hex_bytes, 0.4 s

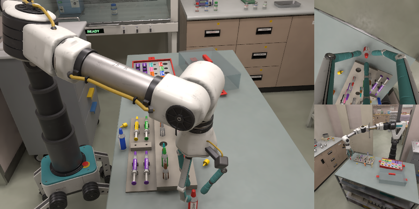R 66 543 420, 0 100 0, -100 0 5, 35, tips 0 -24 199, 21 12 200, -21 12 200. Base. Camera 629, -2 57 82, 100 4 0

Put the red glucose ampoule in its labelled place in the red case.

7FE7FA93D800800800CC6800800800800800800800800800800800800
